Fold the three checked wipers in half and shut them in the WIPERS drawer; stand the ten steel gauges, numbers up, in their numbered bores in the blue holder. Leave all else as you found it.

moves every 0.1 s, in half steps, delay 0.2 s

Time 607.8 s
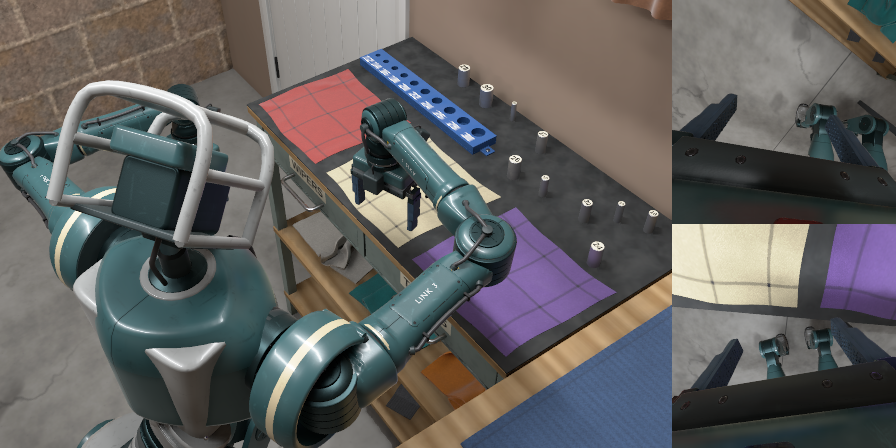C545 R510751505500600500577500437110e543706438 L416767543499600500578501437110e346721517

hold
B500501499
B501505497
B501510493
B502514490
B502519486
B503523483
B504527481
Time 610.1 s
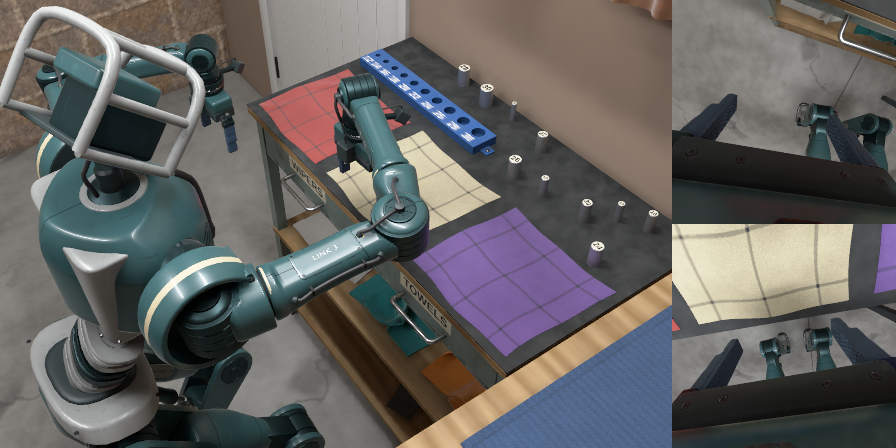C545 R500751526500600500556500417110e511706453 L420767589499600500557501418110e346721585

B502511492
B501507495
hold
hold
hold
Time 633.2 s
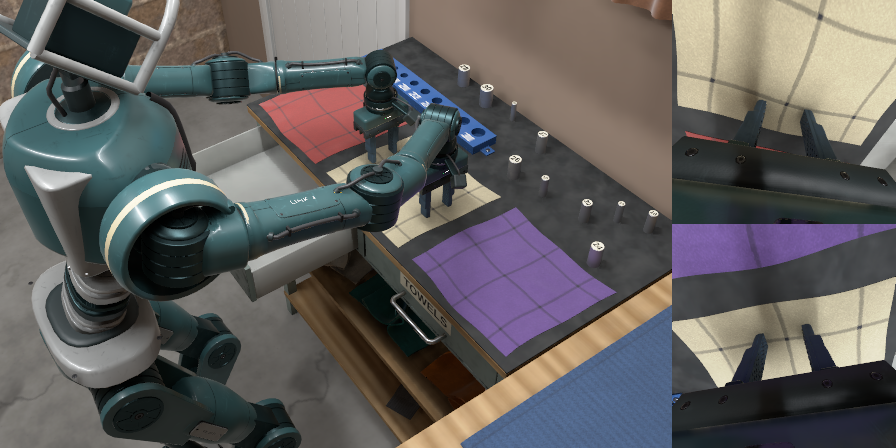C545 R536770526500600500416500446044e503699461 L510771569500600500416500446044e436710560

R500508500 L500508500
R500506500 L500508500
R500508500 L500508500
L500508500
hold
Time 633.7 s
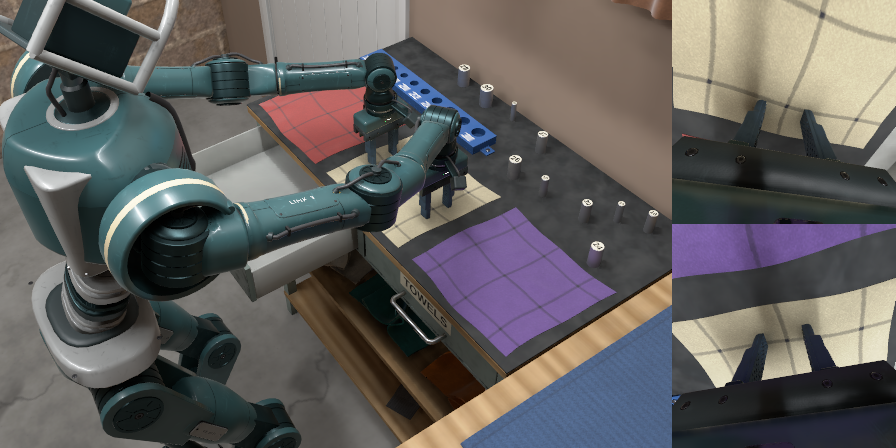C545 R537771526500600500416500446044e503699461 L510772569500600500416500446044e436710559

hold
R500508500500500502494 L500508500500500502494
hold
L500508500500500500500
hold
R498508498500500500494 L500508500500500500494
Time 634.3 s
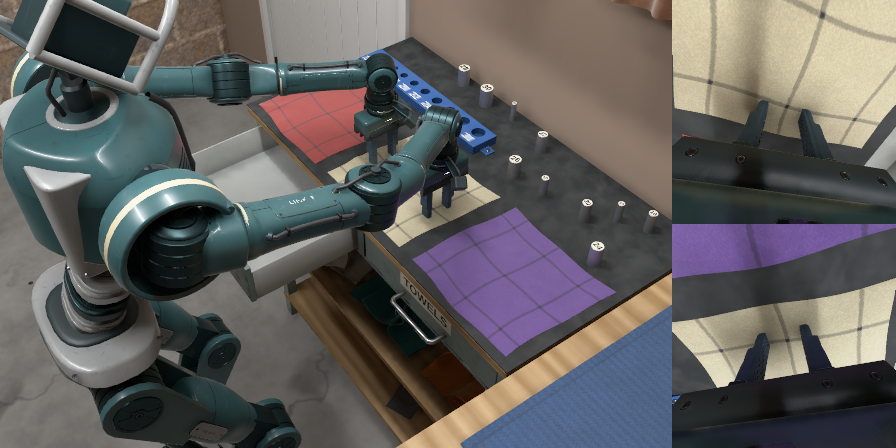C545 R537771526500600500416500446039e503699461 L510772569500600500416500446039e436710559

hold
hold
hold
R500508500498500500494 L500508500498500500494
hold
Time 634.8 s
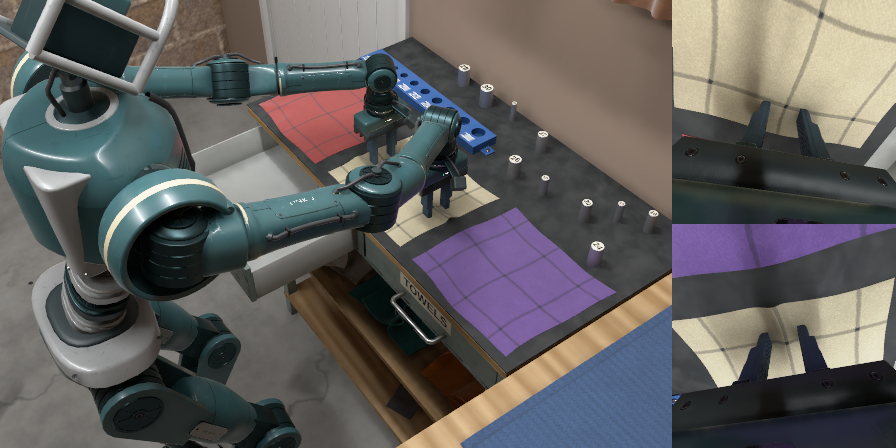C545 R536771526500600501416500446033e503699461 L510772569500600501416500446034e436710559

hold
L500508500500500500500
R500508500500502502495 L500508500500500500494
hold
R500508498500500500500
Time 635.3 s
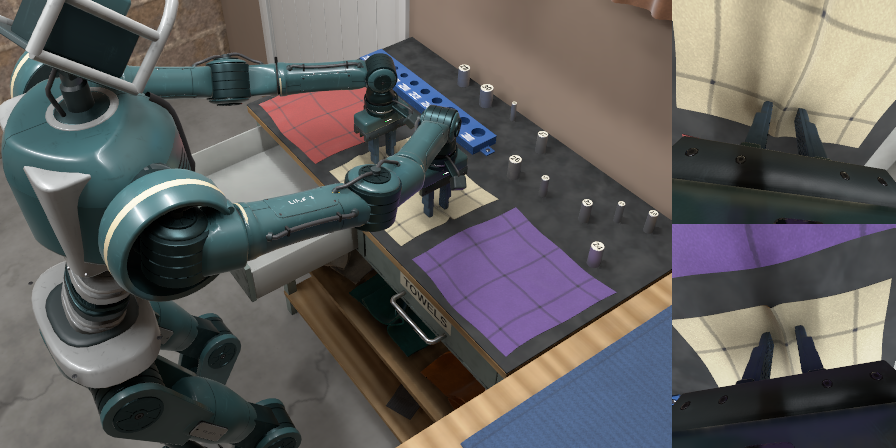C545 R536771526500600500416500446024e503699462 L510772569500600500416500446024e436710558

hold
R500510498500500500494 L500508502500500500494
hold
R502508500
hold
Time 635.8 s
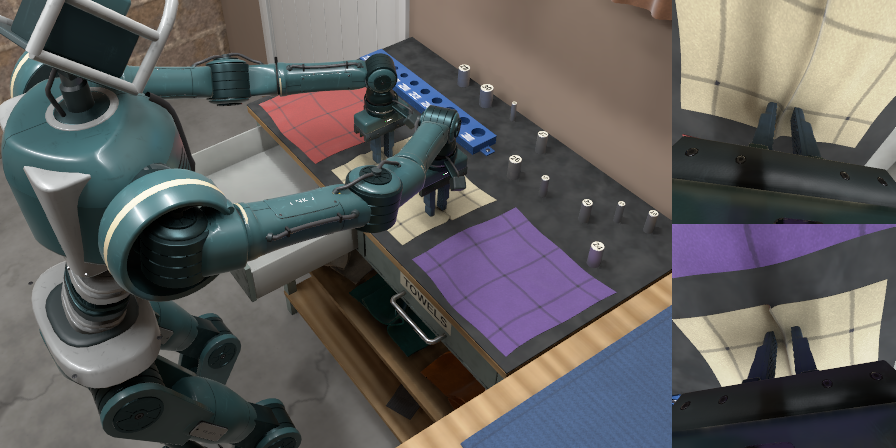C545 R536771526500600501416501446019e503699461 L510772569500600500416500446019e436710558

R502508500498500500493 L500508502500500500493
hold
hold
hold
R500510498500500502493 L498508502498500500493
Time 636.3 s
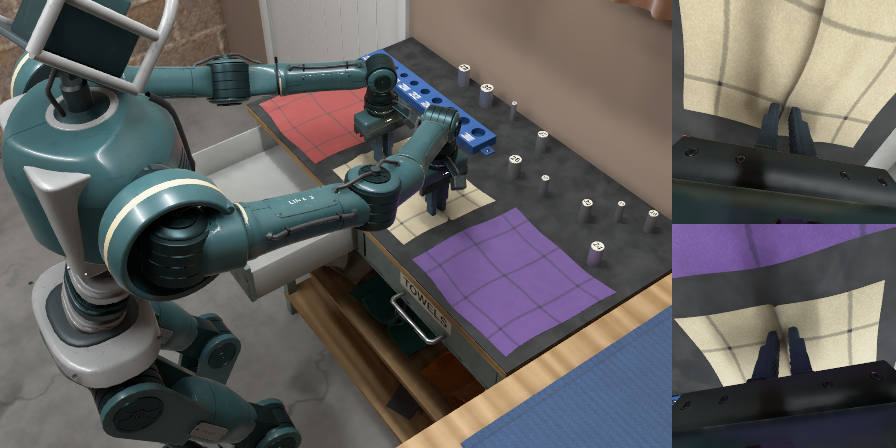C545 R536771526500600500416500446013e503699462 L510772569500600501416500446013e436710558

R500510498500500502493 L498508502498500500493
R500508498
L498510500
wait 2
L498508500
R500510500
hold
L498510500
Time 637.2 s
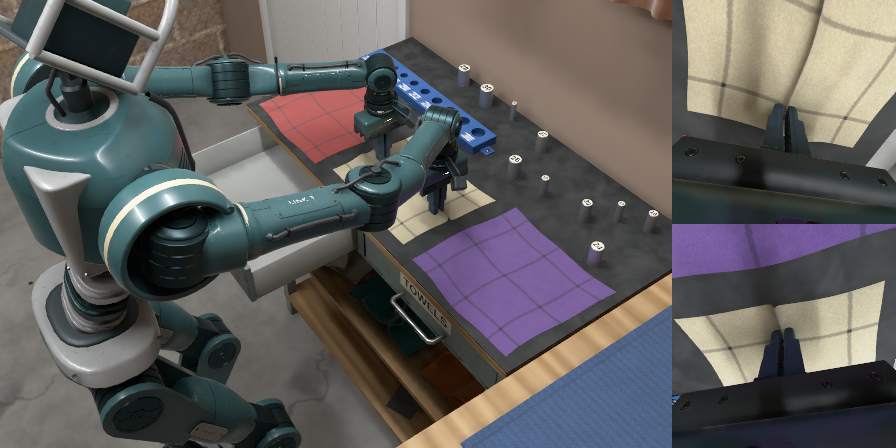C545 R536771526500600500416500446004e503699461 L510772569500600500416500446005e436710559

R500508498
hold
hold
L498508500
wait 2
R500510500
hold
R500508500 L498510500
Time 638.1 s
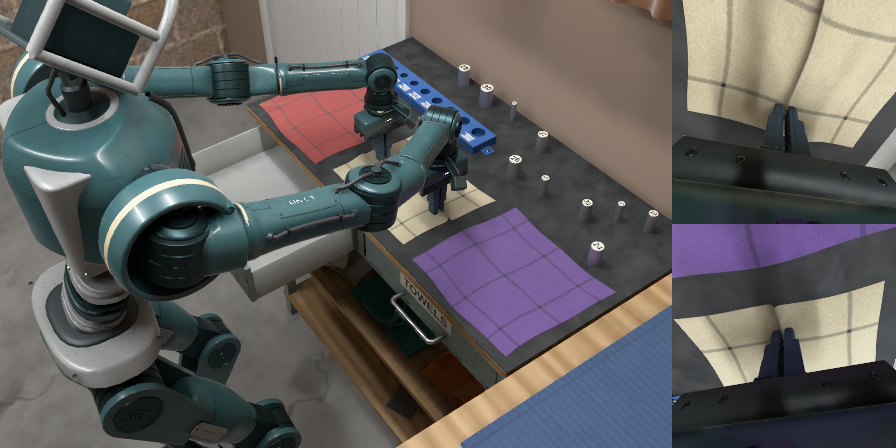C545 R536771526500600500416500446003e503699461 L510772569500600500416500446005e436710558

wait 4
L498508500
hold
hold
L498510500
hold
hold
L498508500
hold
hold
L498510500
hold
hold
hold
L498508500
hold
hold
L498510500
hold
hold
hold
L498508500
R500510500
L498510500
R500508500
hold
hold
L498508500
hold
hold
L498510500
hold
hold
R500498500 L498498500
R500486498 L498488500
R502476500500500500495 L498476500500500500495
R500470500 L500468500
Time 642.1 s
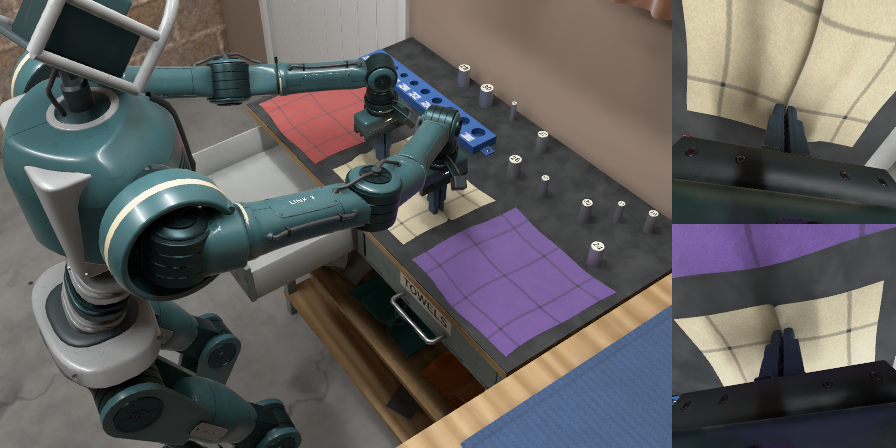C545 R536770526499600500416499446003e503699461 L510772569500600500416500446003e436710559

R500468500 L500468500
R500468500 L500468500
R500466500 L500468500
R500466500 L500466500
R502466498 L500466500
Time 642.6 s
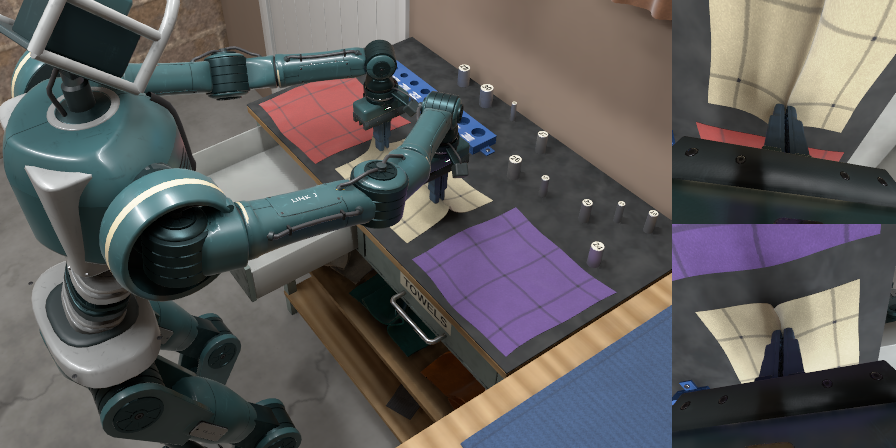C545 R536762526500600500416500446002e505694459 L510763569500600500416500446002e435708562

R500466500 L500464500
R500466500 L498466500
R500466500 L500466500
R500466500 L500466500
R500466498 L500466500
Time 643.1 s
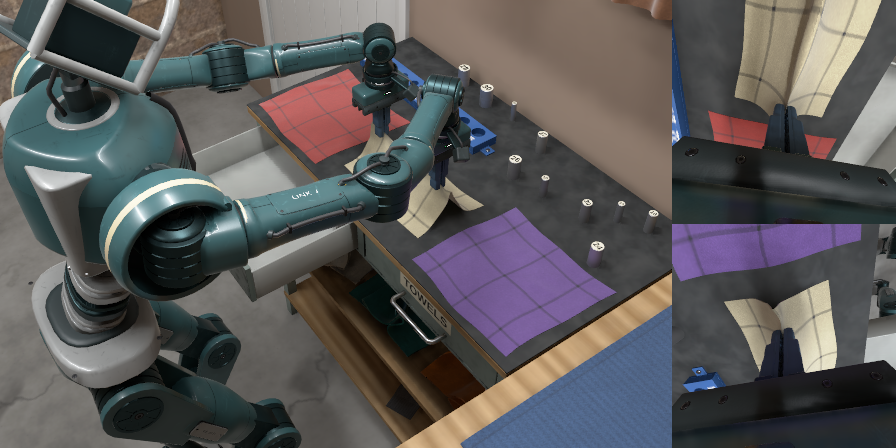C545 R537752526500600500416500446002e507690458 L510754569500600500416500446002e435704563

R500466500 L500468502
R500468500 L500466500
R500470500 L500468500
R500470500 L498470500
R500472500 L500472500
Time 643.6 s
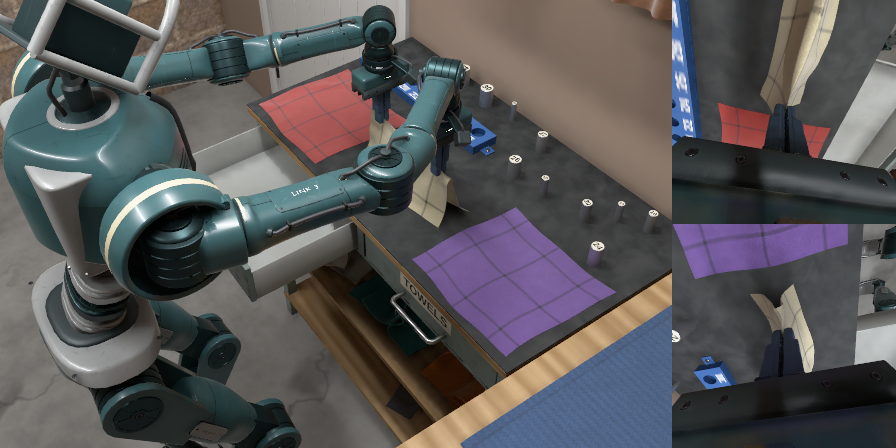C545 R537743526500600500416500446002e508685457 L510745569500600500416500446002e436701564

R500476500 L500476500
R500484500 L500486500
hold
hold
hold
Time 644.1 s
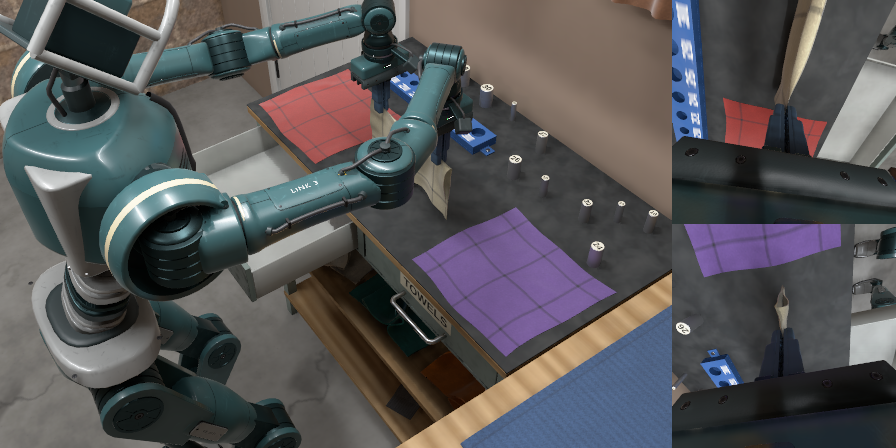C545 R536738526500600500416500446002e508683457 L510740569500600500416500446002e436698565

hold
hold
hold
hold
hold
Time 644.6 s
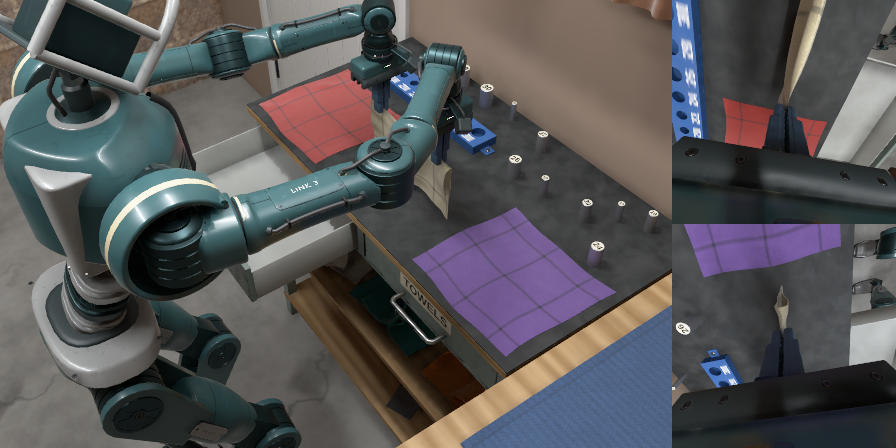C545 R536738526500600500416500446002e508683457 L510740569500600500416500446002e436698565

hold
hold
hold
hold
hold
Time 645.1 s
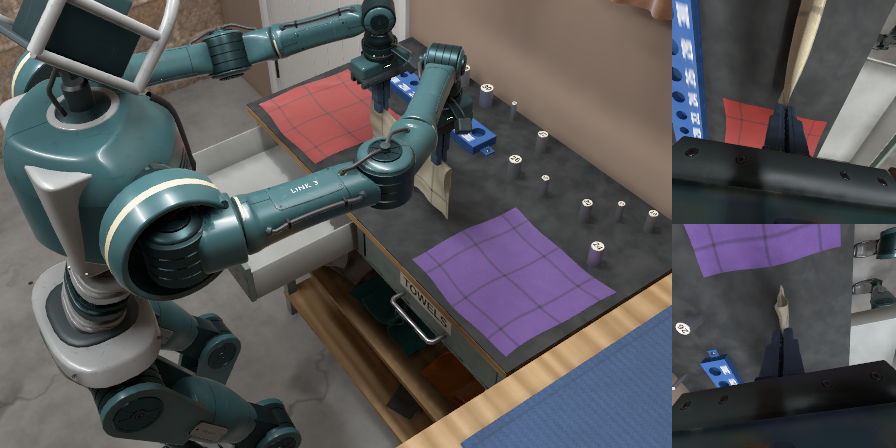C545 R536738526499600500416500446002e508683457 L510740569500600500416500446002e436698565

hold
hold
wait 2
R484498489 L482498489
R463498479 L463496479
R452496475 L453496477
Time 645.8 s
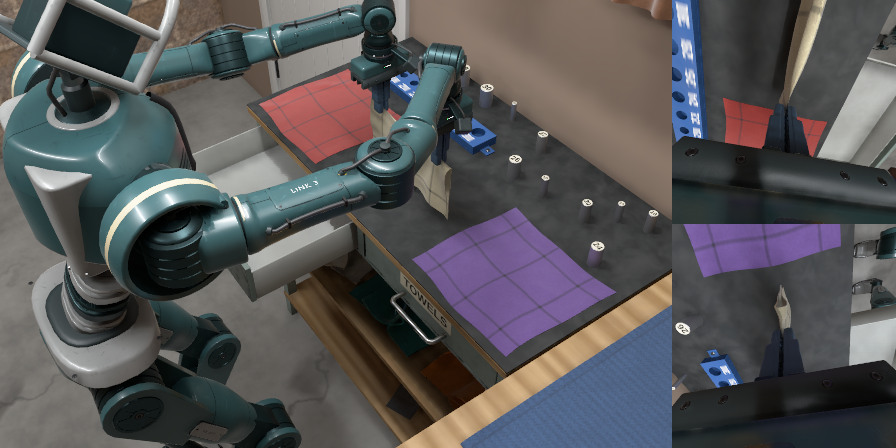C545 R536738526499600500416500446002e508683455 L510740569500600500416500446002e435700566

R451496477 L449496480e462520534
R449498482 L447498482500500502500e459506539
R450498484498500500500 L448498484e459500539
R448500486 L446498486e458498537
R449500490 L447500490e458494537
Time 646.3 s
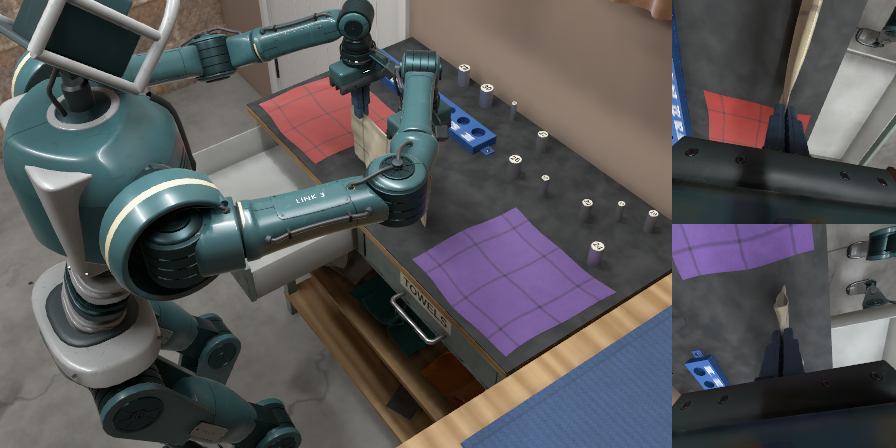C545 R523738520500600500416500446002e512683446 L497739563500600501416501446002e425704575

R450500496500500500500 L450500494e458490535
R451500500 L451500498e458488533
R448500506 L448500504e454484534
R443502511 L445502511e448476537
R441504520 L440504518e442478536
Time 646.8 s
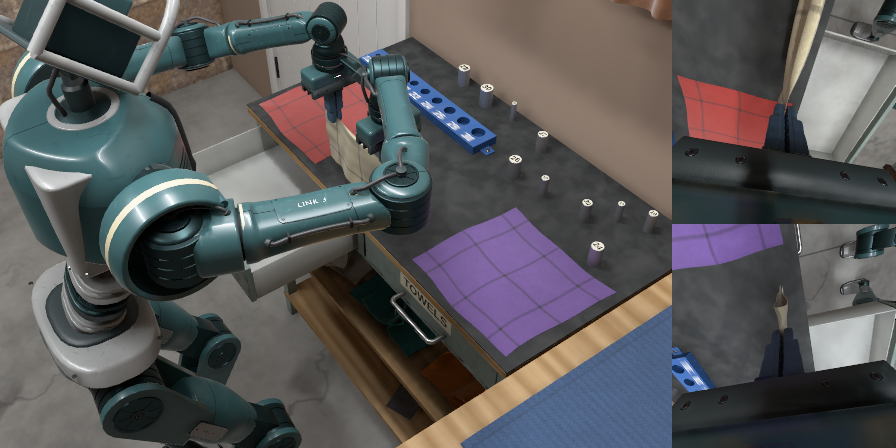C545 R510738519501600500416501446002e512683444 L483739561500600501416501446002e413702584

R440506526 L438504525e437488531
R439506531 L437504531
R438506535 L440506535
R442508538 L442508538
R449508539 L447508539
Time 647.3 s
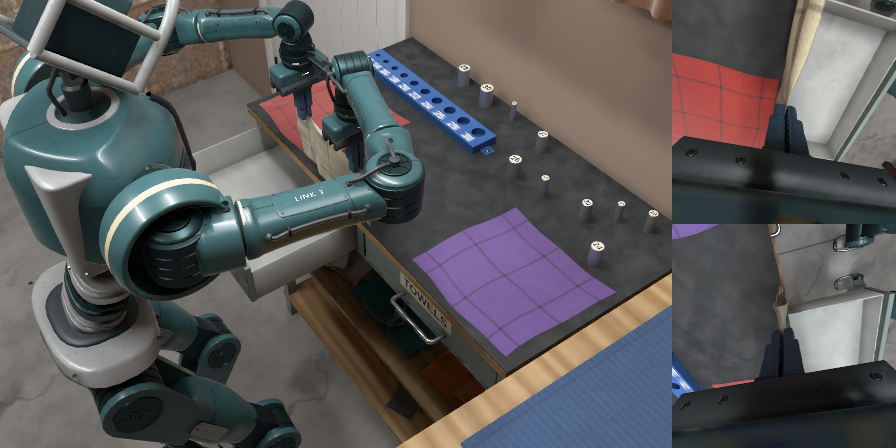C545 R494739525500600500416500446002e509684453 L467739567500600500416500446002e396699592

R455510540 L453510540
R459512541 L459514541
R464520542 L462520542
R464528542 L462528544
R466536542 L466534544
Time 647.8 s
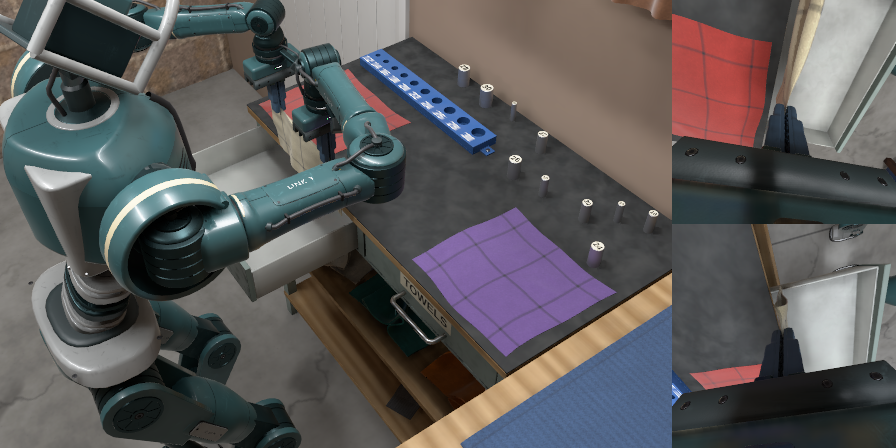C545 R482742536500600500416500446002e503686466 L455742578500600500416500446002e381699595

R468542541 L468540541
R474544534 L473544536
R479544527 L479546529
R487544519 L486546519
R494546511 L493546514
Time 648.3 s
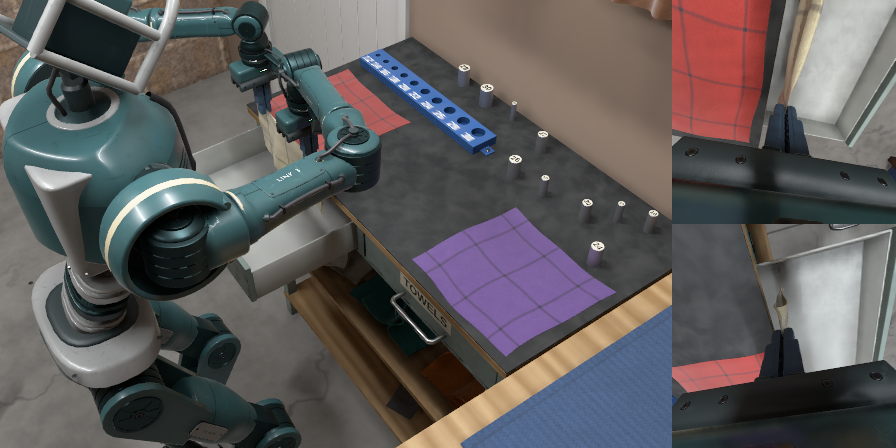C545 R473752546500600500416500446002e494691475 L446753588500600500416500446002e371699595

R497546507 L498546509
R499548506 L500548508
R503548505 L502548508
R503544505 L501546506
R502528502 L501528504
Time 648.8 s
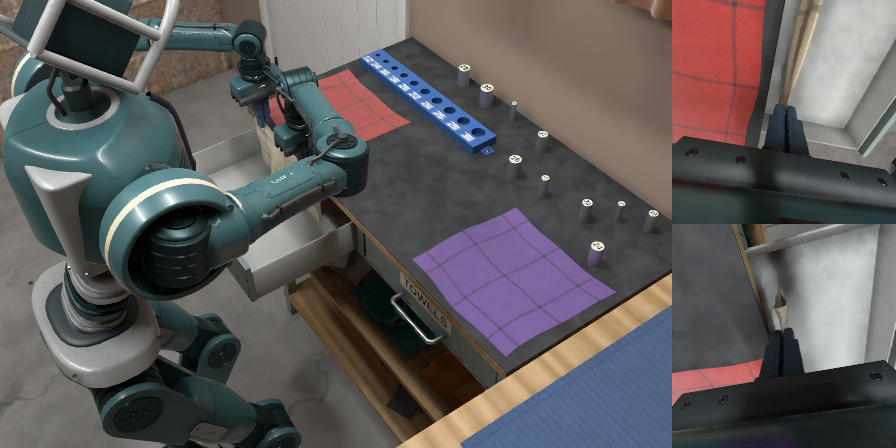C545 R472765549500600500416500446002e490698478 L444765591500600500416500446002e370703594

hold
L500500500
hold
hold
R500500500
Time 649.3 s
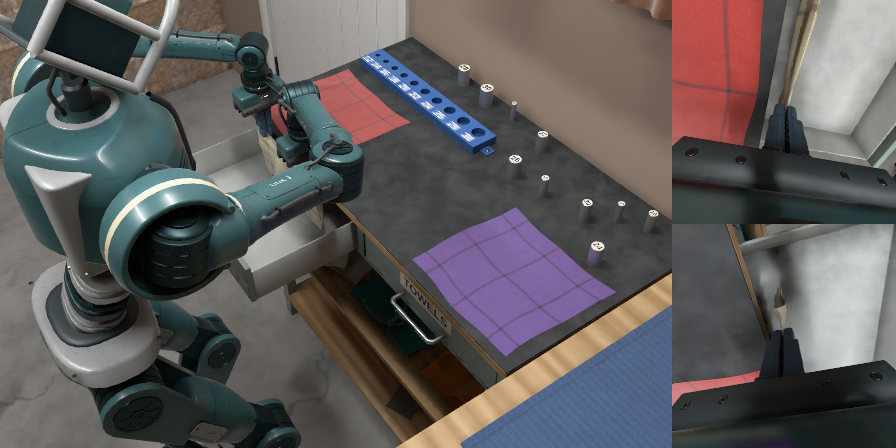C545 R472769550500600500416500446002e489700478 L445770592500600500416500446002e370704593

hold
hold
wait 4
R493506495 L495504497
R486510491 L488510492
R482514489 L484516489
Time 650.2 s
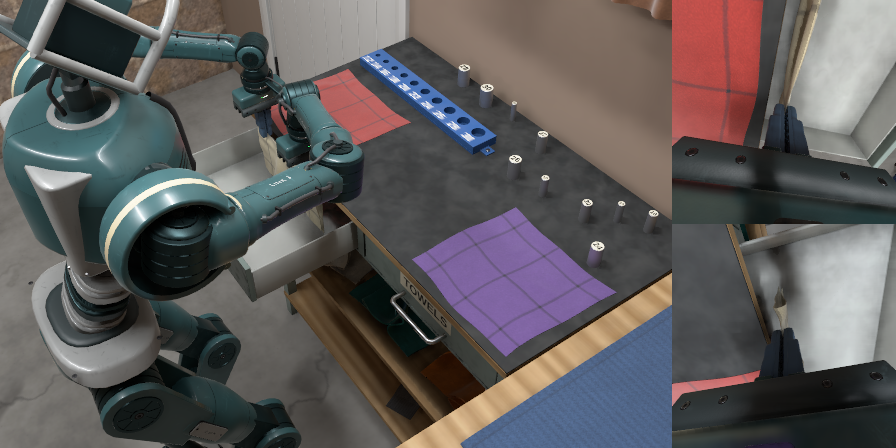C545 R472770549500600500416500446002e489700478 L444770591500600500416500446002e370704593

R482514489 L484516489
R482516489 L483518487
R484516489 L483518487
R482518489 L482520489
R481518487 L482520489
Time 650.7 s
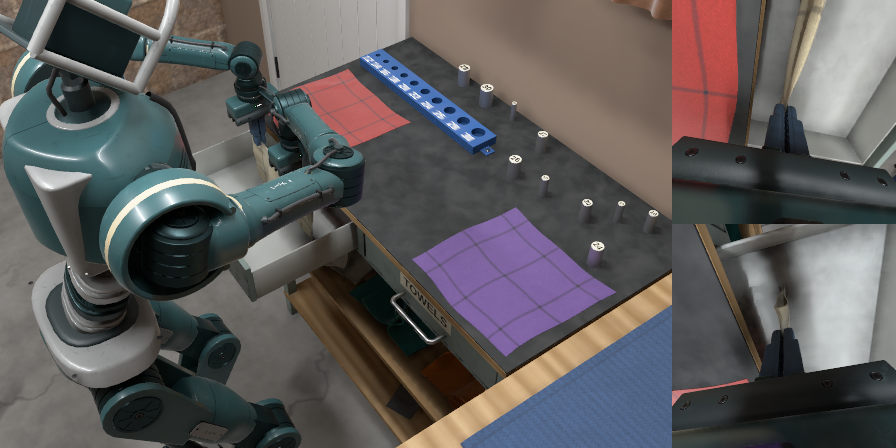C545 R467774546501600500416500446002e489702477 L440775588500600500416500446002e367705593

R479520488498502502500 L482522489500498500500
R481520487 L481522487
R482522489500500500500 L481522487
R481522487 L482522489
R481524487 L482522489
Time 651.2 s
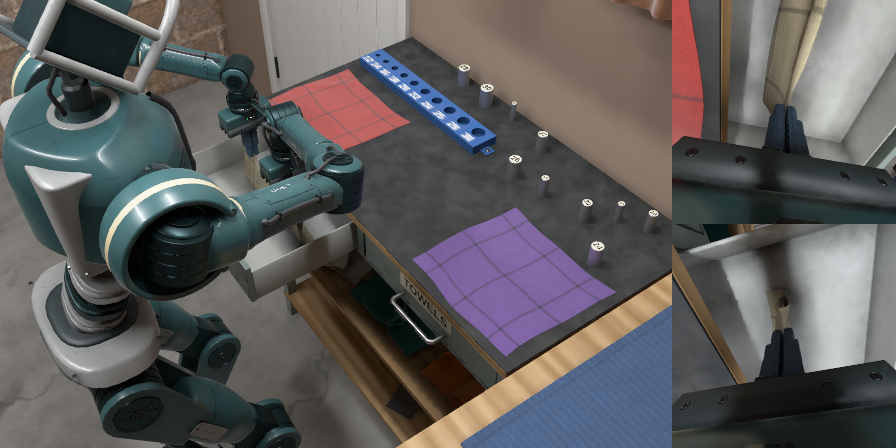C545 R462779543500600500415500447002e489705476 L435781585500600500416500445002e363705592

R481524487 L481522487
R481524487 L481524487
R481522487 L482524489
R481520487 L481522487
R481522487 L481522487
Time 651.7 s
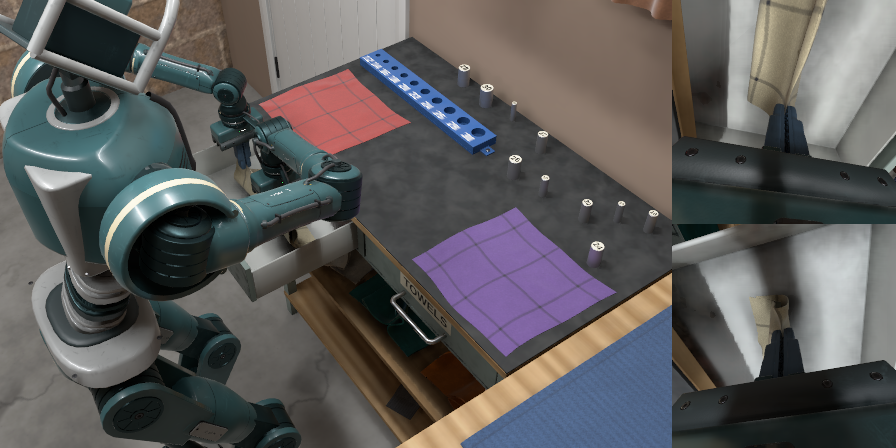C545 R457786540500600500416500446002e488709476 L430787582500600500416500445002e360706591

R481522487 L481522487
R479522488 L482520489
R482520489 L482520489
R482520489 L482520489
R481520487 L484520489
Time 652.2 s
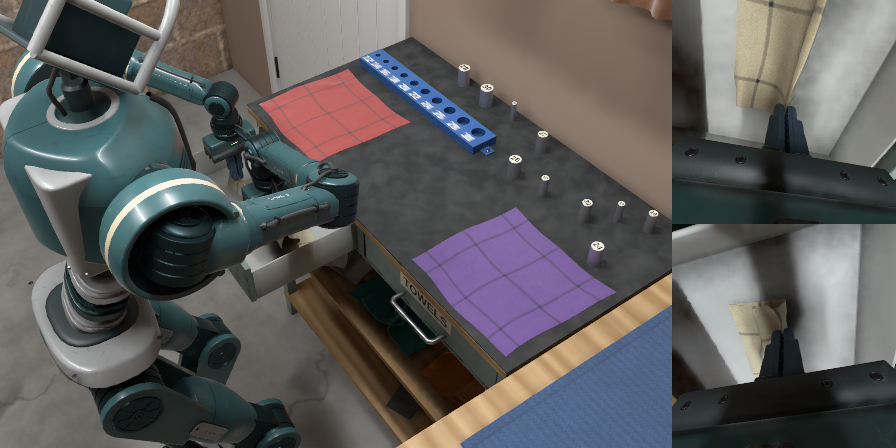C545 R452791537500600500416500446002e486712475 L425792579500600500416500445002e357707590

R483518487 L482520489
R485518489 L484518489
R484518491 L484518491
R484516491 L484518491
R486514491 L486514493
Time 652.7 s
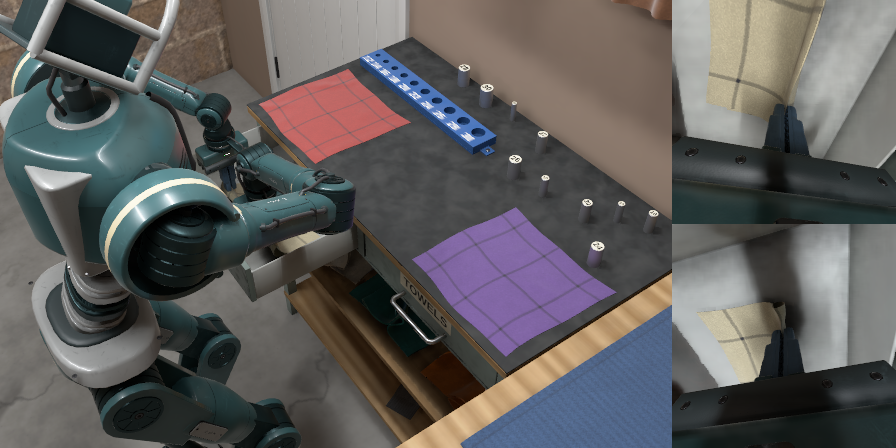C545 R447796534500600500416500446002e485715475 L421797576500600500416500446002e355707589

L491508494
R498504498
hold
L502500502
hold
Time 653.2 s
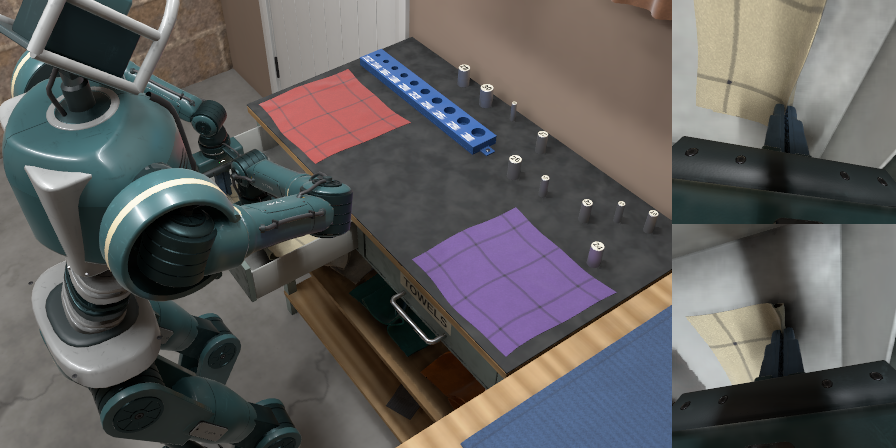C545 R445798533500600500416500446002e484716475 L418799575500600500416500446002e354708589

hold
R497498496 L498500498
R493498495 L493498495
R493498493 L491498494
R491498494 L491498494
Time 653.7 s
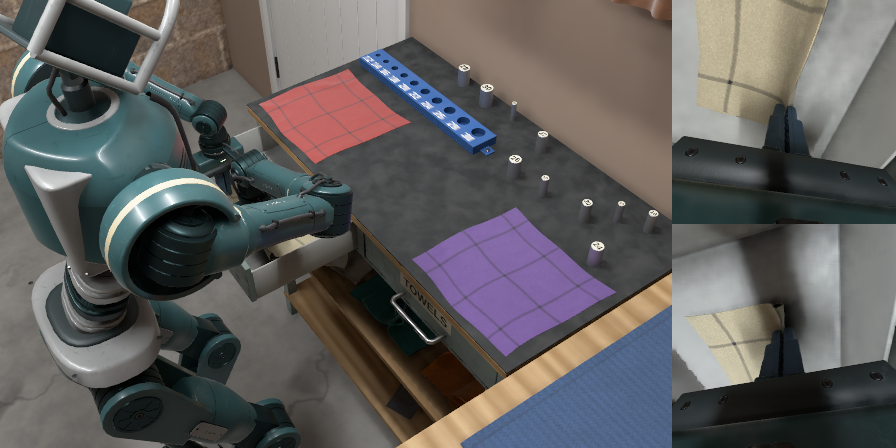C545 R445798532500600500416500446002e484716475 L418799574500600500416500445002e354707589

R491498494 L491498494502502500500
R489498494 L489498494
R488498492 L489500494
R491498494 L491500494
R493498493 L493498495
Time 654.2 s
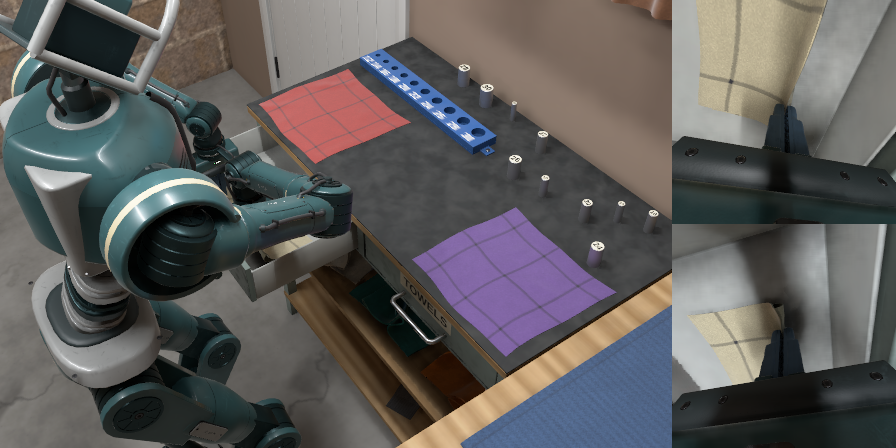C545 R442798531500600500416500446002e484716474 L415799573500600501416501446002e352706589

R493498495 L493498497
R495500497
L498500498
hold
hold
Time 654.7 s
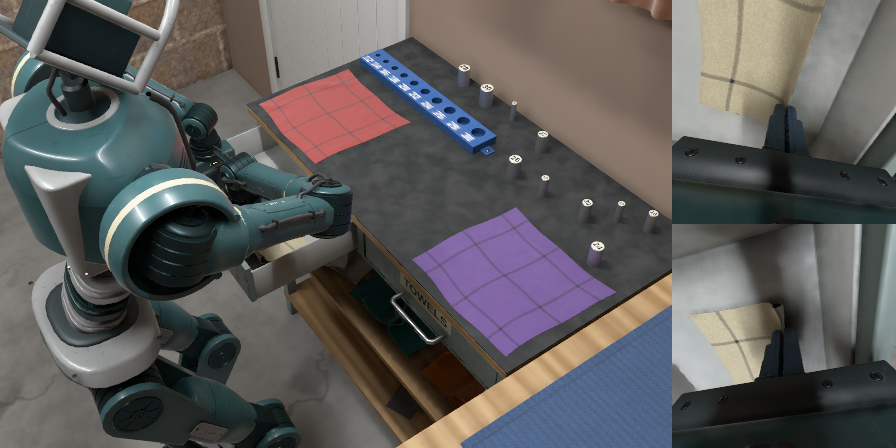C545 R440797530500600500416500446002e484717474 L414798572500600501416501446002e351706589

R498500498500500500516 L496500499498500500516
R497500496 L491500498
R493500495500498500500 L489500494
R491500494 L488500492
R486498493 L488500492
R488498492 L488500492
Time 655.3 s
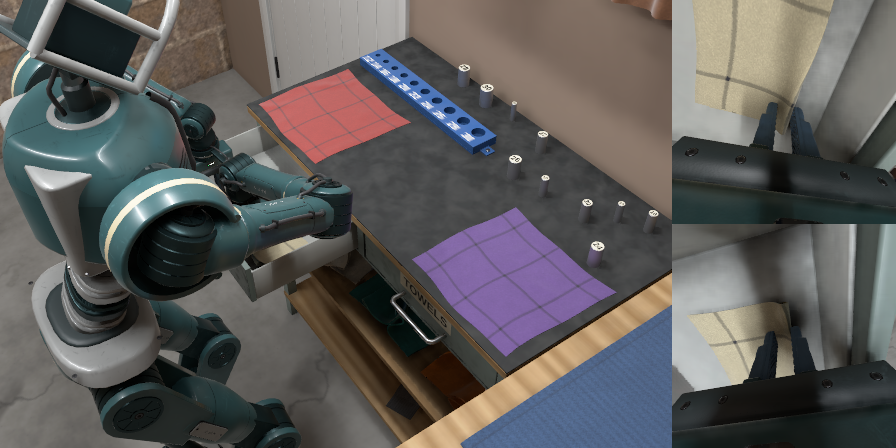C545 R439797529500600500416500446018e484717474 L412798571500600500416500446018e350705589

R488496492 L488498492
R490494492 L491494494
R493488495 L493488495
R498480498 L495478497
R500462500 L500462500
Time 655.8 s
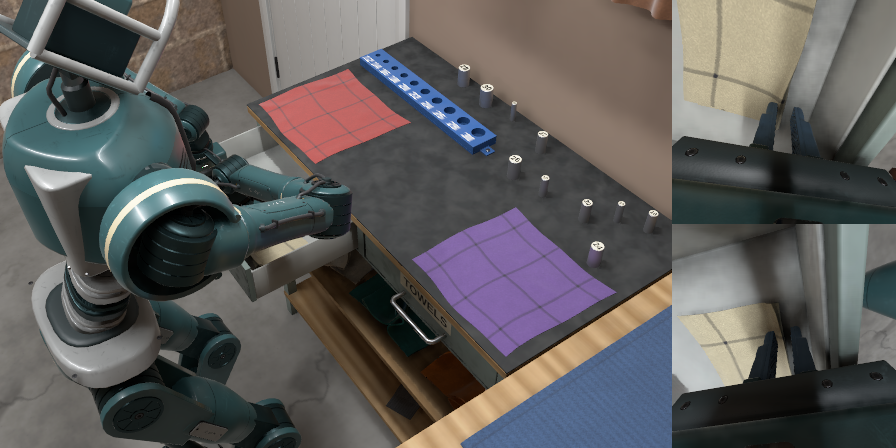C545 R436796527500600500416500446018e484716474 L409797569500600500416500446018e348703589

R505446503500500500526 L507446503500500500526
R516432509 L516432509
R526424515 L524424516
R531424520 L531424520
R533434522 L533432522
